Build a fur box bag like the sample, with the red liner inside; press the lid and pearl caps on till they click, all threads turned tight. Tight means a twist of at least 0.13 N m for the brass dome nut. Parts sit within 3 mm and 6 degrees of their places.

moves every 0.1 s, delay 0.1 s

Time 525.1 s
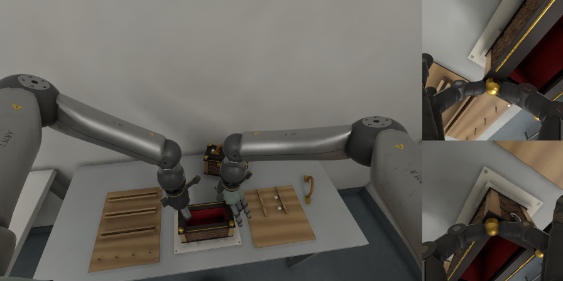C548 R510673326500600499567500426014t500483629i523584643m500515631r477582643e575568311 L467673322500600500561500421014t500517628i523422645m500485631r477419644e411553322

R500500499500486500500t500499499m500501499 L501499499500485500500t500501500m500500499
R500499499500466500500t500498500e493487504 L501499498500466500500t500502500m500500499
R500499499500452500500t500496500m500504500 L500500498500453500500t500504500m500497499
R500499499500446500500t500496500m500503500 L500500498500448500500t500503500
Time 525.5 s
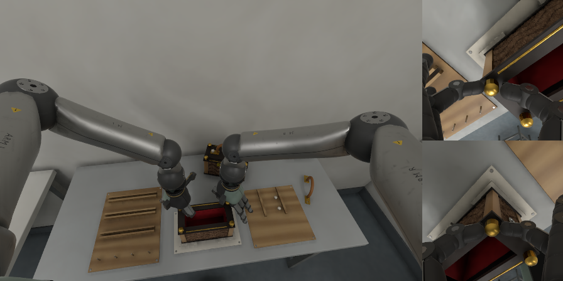C548 R509674326500600499589500454017t500481628i523583644m500516630r477583643e573566312 L467673322500600500585500447017t500518628i523422645m500483631r477419644e409555322

R501499498500446500500t500498500i500506496r500502499 L500499498500447500500
R501499498500446500500i500512492m500501500r500511493 L500499499500447501500i500491495r500493496
R501499499500446500500t500500501i500510493r500513491 L500499499500447501500t500501501i500486492r500488492e497509498
R501499499500446500500i500513490r500513491 L500499499500447500500i500486492r500489492
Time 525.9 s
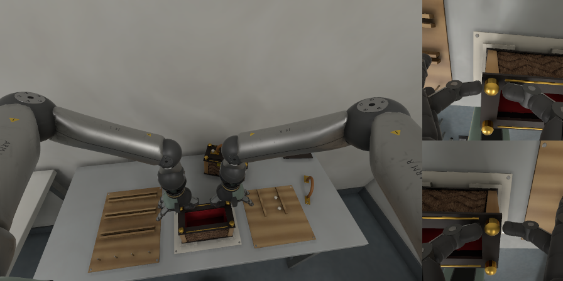C548 R510674326500600500594500533022t500479628i523589640m500519631r477589640e570559314 L467673321499600500597501523022t500520628i523418643m500481630r477415642e406561320

R500499499500445500500i500508494r500510493 L500499499500446500500i500487492r500491494
R500499499500447500500i500508494r500507495 L501500499500447500500i500490493r500489492
R500499499500460500500i500505496r500504497 L500500499500460500500i500491493r500492493
R501499498500481500500i500504496 L500499499500482500500r500495495
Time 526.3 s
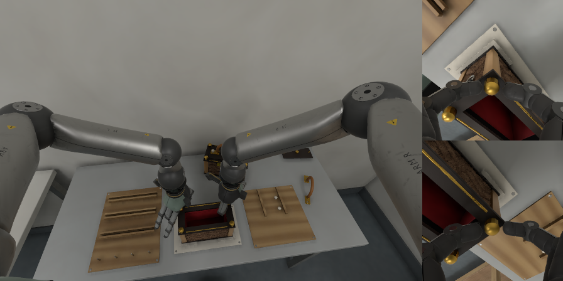C548 R510673326500600500543500590023t500479629i523597634m500519631r477601630e566552315 L467673321500600499552501585023t500521629i523402633m500481630r477401633e404565318

Ri500505496r500501499 L501499499r500496496
Ri500505496 Lr500498498
hold
hold
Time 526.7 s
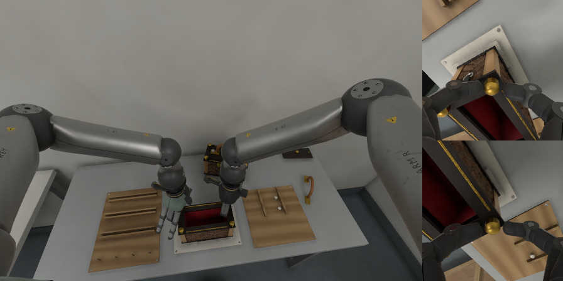C548 R510673326500600500535500594023t500479629i523602629m500519631r477602629e565551315 L467673322500600499545501589023t500521629i523398629m500481630r477402633e403566318

R500499499500501500500t500502500m500498500 Lt500498500m500502500r500495495
R500499499500502500500t500505500m500495500 L500499499500501500500t500495500m500505500
Rt500505500 L500499499500502500500
R501500499500502501500t500504500m500495500 Lt500496500m500505500
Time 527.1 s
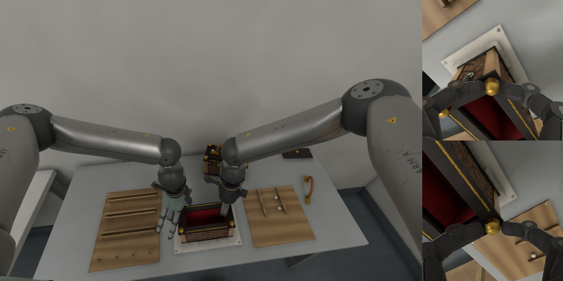C548 R510673326500600500536500593017t500481629i523602630m500516631r477602629e565551315 L467673322500600499546501589018t500519629i523398629m500483631r477402633e403566318

Rt500499500m500499500 L501499499501502500500t500497500m500499500
R501500499500505500500t500502498i500499500m500494497r500498501 L501499499501505500500t500500499m500503498r500496496
R500500499500522500500t500506496i500496503m500488493r500495504 L501499499500521500500t500497497i500502502m500510495r500498498e504493503
R500500499500540500500t500509495i500494505m500485491r500494505 L501499499500539500500t500493495i500506505m500516491r500501501
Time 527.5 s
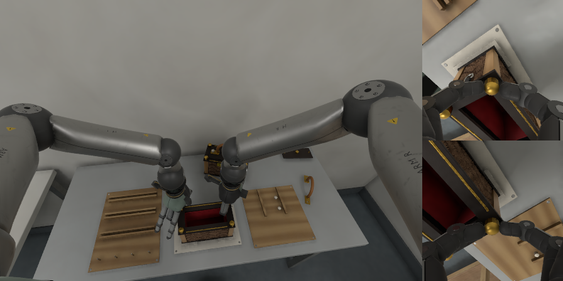C548 R510674326500600500544500590014t500483629i523600632m500514630r477601630e566551315 L467673321500600500554500584015t500517629i523398629m500484631r477402633e403566318

R501499498500549500500i500494504r500494505 L501499500500549500500t500492495i500508506m500515491r500504503
R500499498500553500500t500509496i500496503m500485492r500494505 L501499499500553500500t500491496i500507505m500516492r500505503
R500499498500554500500i500497502r500493505 L501499499501553500500i500506505r500505504
R500499499500555500500r500493504e506514497 L501499499500554500500i500507504r500507504e508488505
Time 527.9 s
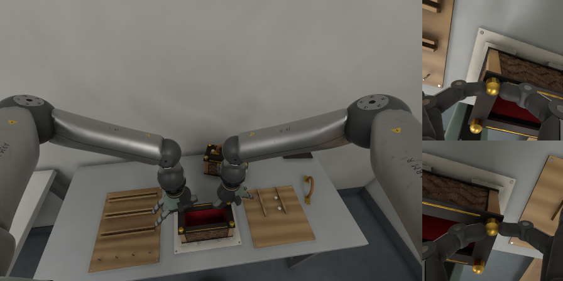C548 R510674326500600499593500536012t500484628i523590640m500513630r477594636e570558314 L467673322500600500596500527012t500516628i523406636m500486630r477408637e405562319

R500500499500555500500r500493504 L501499499500554500500i500507504r500507504
R500500499500554500500i500501499r500493504 L501499499500553500500i500507504m500516491
R500500499501554500500r500493504 L501500499500553500500i500507504r500506503
R501500499501551500500r500493504 L502500499500550500500i500507504r500506503e509489504
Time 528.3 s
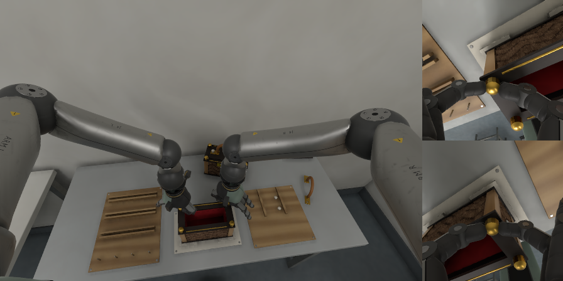C548 R510674326500600499590500456012t500484628i523586642m500514630r477585641e573564313 L467673322500600500586500449012t500516628i523414641m500486630r477415642e408557321

R501500499500532500500 L502499499500532500500
R501500499500512500500 Li500504502r500504502
hold
hold
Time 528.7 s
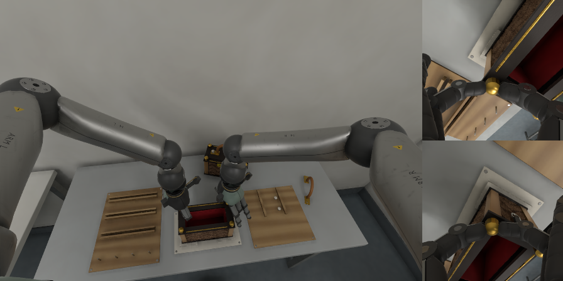C548 R510674326500600500566500425012t500484628i523584643m500514630r477580645e575569311 L467674322500600500561500421012t500515628i523420645m500486630r477421645e410554322

R501500499500499500500t500506497i500504498m500488494r500499500 Lt500494497m500512494
R501500499500498500500t500502499i500501499m500496498 Lt500498499m500505498r500499500
R501500499500498500500t500499500i500499500m500500501r500501500 L501500499500498500500t500501500i500499500m500500501
R500500499500495500500m500501500r500501500 L501500499500494500500m500499500
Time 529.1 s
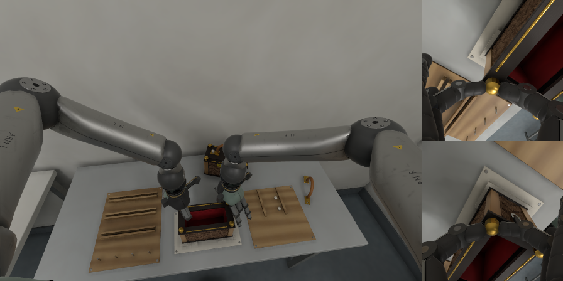C548 R510674326500600500568500426013t500483628i523584643m500514631r477579645e575569311 L467674322500600500561500421014t500516628i523421645m500485631r477420645e410554322

R500500499500478500500t500499500 L501500499500477500500t500501500
R501499499500459500500t500499500i500502500m500501499 L501499499500459500500t500501500m500499499
R500499499500448500500t500497500i500504498m500503499r500504498 L500499498500449500500t500503500m500498499e495511497
R500499498500447500500t500496500m500504500 L500500498500448501500t500504500m500497499
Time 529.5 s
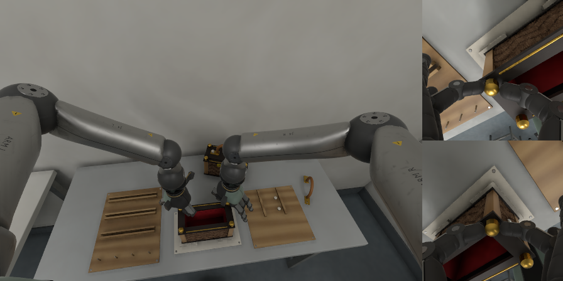C548 R510674326500600500592500461016t500482628i523585642m500516630r477580645e573566312 L467674322500600500589499454017t500517628i523420645m500483631r477420645e408557321

R500499498500446500500t500496500m500503500 L500499498500447501500t500503500
R501499499500446500500t500498500i500507495r500510494 L500499499501447500500i500492495r500492495
R501499499500446500500i500510493r500512492e489482504 L500499499501447500500i500485490r500485490e496510497
R500499499500445500500t500500501i500509493r500514490 L501499499500446500500t500501501i500484489r500483489
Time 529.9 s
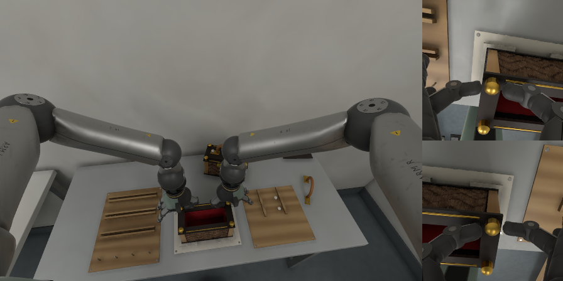C548 R510674326500600500587500550023t500479628i523593637m500519630r477590639e569557314 L467673322500600500591500541022t500520628i523413641m500480630r477413641e405562319

R500499499500446500500i500508493r500511492 L500499499500446500500i500487491r500487491
R501499499500450500500i500504496r500508494 L500500499500451500500i500492494r500491493
R501499499500468500500i500506495 L500500499500469500500i500494495
Rr500502498 Lr500497497
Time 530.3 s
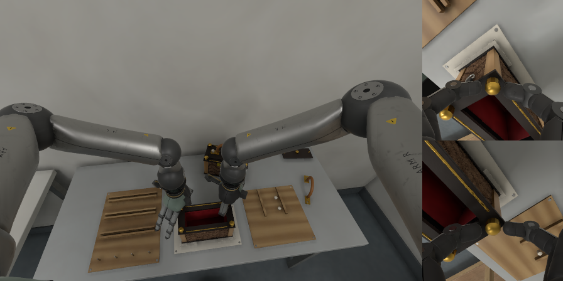C548 R510674326500600500539500592023t500478629i523596635m500519630r477601630e565551315 L467673322500600500549500587023t500521629i523401632m500480630r477400631e403566318

Ri500507494 Lr500498498
Ri500503497
Rr500502498
Rr500503497
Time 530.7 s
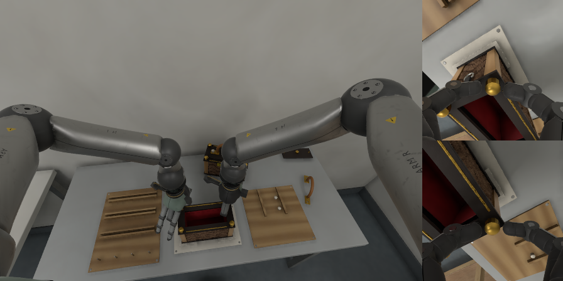C548 R510674326500600500535500594023t500479629i523602630m500519630r477600631e565551315 L467673322500600500545500589023t500521629i523398629m500480630r477398629e403566318

Rt500504500m500497501r500502498 Lt500496500m500503500
R500499498500501500500t500505500m500495501 Lt500495500m500505500
Rt500505500m500495500 L501499499500501500500
R501500499500501500500t500504500m500494500 L501499499500502500500t500496500m500505500
R501500499500502500500t500501500m500500499 L501499499500502500500t500501500m500501500
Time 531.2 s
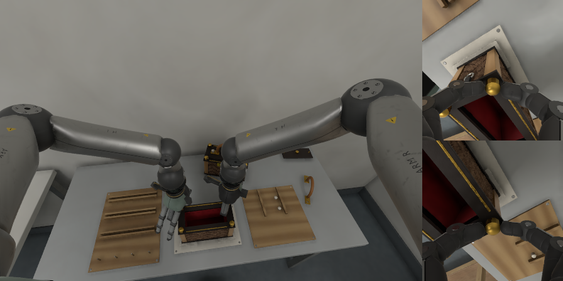C548 R510674326500600499536500593015t500483629i523602629m500516631r477600632e565551315 L467673322500600499546500589016t500517629i523398629m500484630r477398629e403566318

Rt500502498i500499501m500494496r500502498 L501499498500502500500t500498498i500502502m500506497r500502502
R500499499500512500500t500505496i500494505m500488493r500499501 L501499498500512500500t500494495i500505504m500512493r500504504
R500499499500532501500t500508494m500483490r500496503 L501499499500531500500t500491494i500506505m500515491r500506505e506492504
R501500499500546501500i500494505m500485491r500494505 L501499499501545500500t500493496i500506505m500511494r500506505
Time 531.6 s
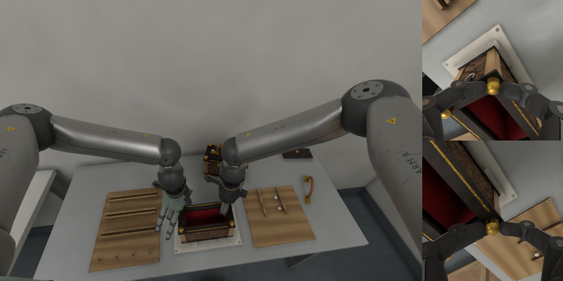C548 R510674326500600499544501590013t500484628i523601631m500514630r477599633e565552315 L467673321500600499554501584013t500517628i523400631m500486630r477399631e403566318

R501499498500551500500t500509496i500494505m500484492r500494505 L501499500501550500500t500493497i500506505m500511495r500506505
R500499498500553500500i500493505r500493505 L501499500500552500500t500493497i500507505m500512494r500507505
R500500498500554500500i500493505r500495503 L501499500500553500500t500492496i500507504m500514492r500507505e509487505
R501500499500554500500i500493504m500484491 L501499499500553500500t500492496i500507504m500515492r500507504
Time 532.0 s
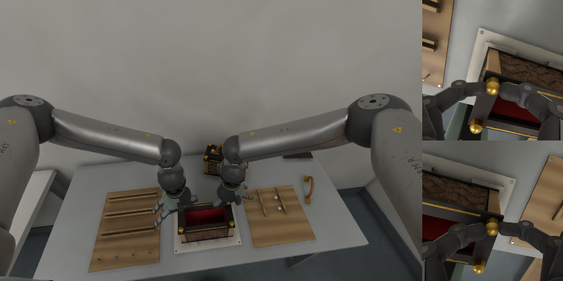C548 R510673326499600499593501536012t500484628i523593637m500514630r477591639e570558314 L467673321500600500596500526012t500516628i523407637m500486630r477406637e405561320

R501500499500554500500i500493504 L501499499500553500500i500507504r500507504
R501500499500555499500 L502499500500554500500i500507504r500506504
R501500499500554499500t500508495i500494503 L502499499500553500500i500507504r500506503
R500501499501541500500 L502499499500541500500i500506503r500504502
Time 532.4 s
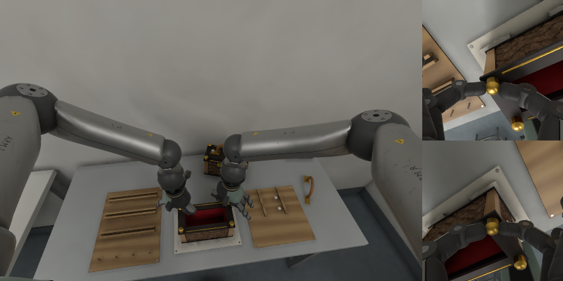C548 R510673326500600499589500455012t500484628i523585642m500514631r477584643e574566312 L467673322500600500586500448012t500515628i523416642m500486630r477415642e409556321

R500500499501520500500i500496502 L502499499500520500500
R501500499500505500500i500496502 Li500503501r500502501
hold
hold
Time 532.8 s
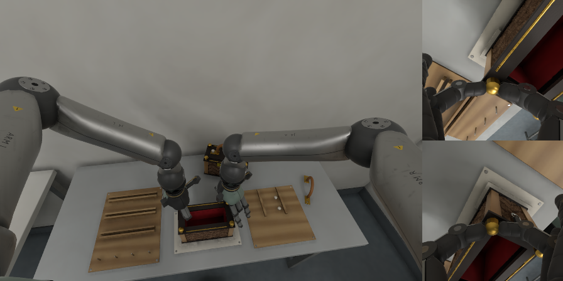C548 R510674326500600500566500425012t500484628i523579645m500514631r477584643e575569311 L467673322500600500561500421012t500516628i523422645m500486630r477419644e410554322

R501500499500499500500t500504498i500500499m500491496r500502499 Lt500496498m500508496
R501500499500498500500t500500501i500501499m500499500r500501500 L502499499500498500500t500500499i500499500m500501500r500499499
Rt500499500i500502499m500501500 Lt500501500m500499500
R500500499500494500500 L502499499500495500500
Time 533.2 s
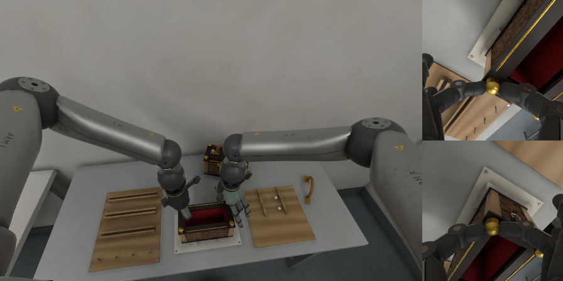C548 R510673326500600500567500426014t500483628i523579644m500515631r477584643e575569311 L467673322500600500562500421015t500517628i523422645m500484631r477420644e410554322

R500500499500477500500t500499500r500499500e496491503 L501500499500477500500t500501500r500499500
R501500499500459500500t500498500i500501500m500501500r500501500 L500500498500459500500t500502500m500500499
R500500499500449500500t500495500i500504498m500505499r500504498 L500499498500450500500t500504500m500498499e497508498
R500499498500447500500t500495500 L500499498500448500500m500497499
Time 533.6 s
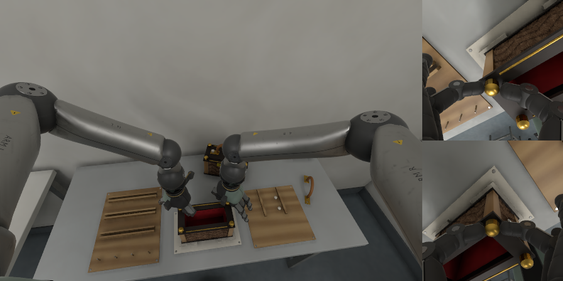C548 R510674326500600499595500470018t500481628i523581644m500517631r477586642e573564312 L467673321500600499593500462018t500518628i523422645m500483630r477418644e408557321

R501499499500445500500t500497500i500506497m500503500r500504497 L501499499500446501500t500502500
R501499498500445500500i500512493r500507495 L501499499500446501500i500496498m500499500r500497498
R500499499500445500500t500500501i500513491r500509493 L500500499501446500500i500486492m500500501r500488493
R500499499500445500500i500512491e489481503 L500500499501446500500t500501501i500486492m500500501r500484490
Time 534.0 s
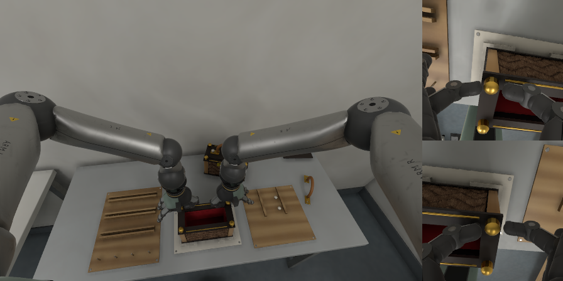C548 R510674326500600500592500540024t500478628i523591639m500520631r477589640e570559314 L467673322500600500595500531022t500520628i523420644m500481630r477417643e406560320

R500499499500445500500i500509493r500511491 L500499499500446500500i500487491
R501499499500450500500i500506495r500511491 L500499499500451500500i500488491r500493494
R501500499500469500500 L500500498500469500500i500490493r500495496
hold
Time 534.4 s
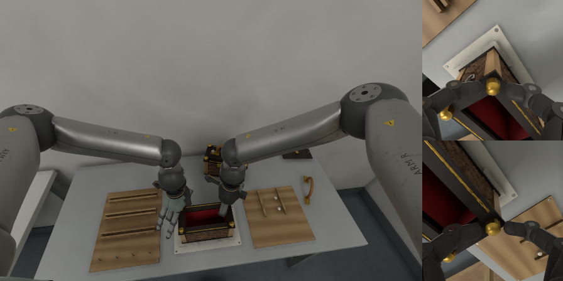C548 R510675326500600500539500592024t500478629i523601630m500520631r477597634e565553315 L467674322500600500549500587023t500521629i523402633m500481630r477403634e404566318

R501499499500499500500i500501499 Li500498498r500494494
Rr500504496 Li500499499r500496496
Rt500502500m500498500r500503497 Lt500498500m500502500
Rt500505500m500495500 Lt500495500m500505500
R500499499500501500500m500495500 L500499499500501500500
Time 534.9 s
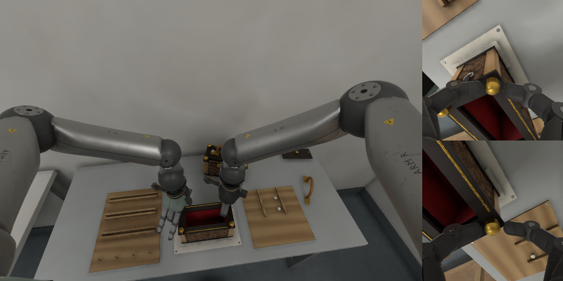C548 R510675326500600500535500594023t500479629i523602629m500520631r477600632e565552315 L467674322500600500545500589022t500521629i523400631m500481630r477401632e403567318

R500499499500502500500t500504500m500495500 L500499499500502500500t500496500m500505500
R501500499500502501500t500503500m500495500 L501499499500502500500t500499500m500501500
R501500499500502501500t500500499m500497498 L501500499500502500500t500498498i500500499m500506497r500497497
R501499498500505500500t500503497i500497503m500491495r500501499 L501500499500505501500t500495496i500503502m500512493r500501500
